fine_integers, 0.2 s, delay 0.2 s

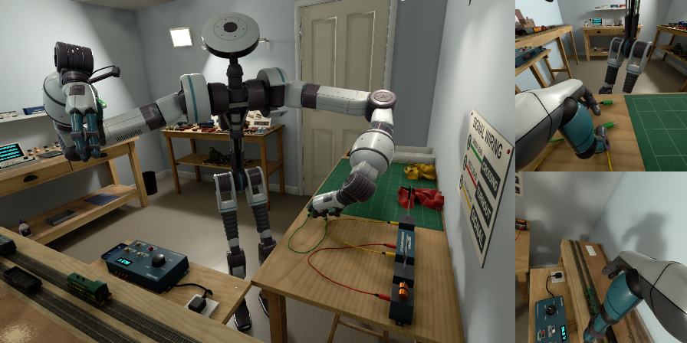R 504 -514 454, 0 0 -100, 100 0 0, 119, tips 21 -14 152, 30 130 154, 6 130 155. L 453 223 26, -39 28 -88, 53 85 3, 12, tips 24 -35 133, 26 -82 135, 9 -54 92. Base. Camera 1325 -326 616, -89 28 -35, 32 94 -8
50388,-51438,45368,-22212,-22216,11,11900,2127,-1357,15191,2995,12957,15361,573,13025,15452,45277,22285,2566,-7254,-25637,-2310,1236,2400,-3523,13315,2625,-8155,13518,888,-5442,9242,0,0,0

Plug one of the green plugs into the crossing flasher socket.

50374,-51430,45397,-22220,-22220,17,11900,2125,-1353,15192,2996,12954,15362,572,13023,15453,43875,23017,-107,-7171,-25727,-2206,1248,2380,-3548,13358,2625,-8149,13512,890,-5444,9253,2,8,0
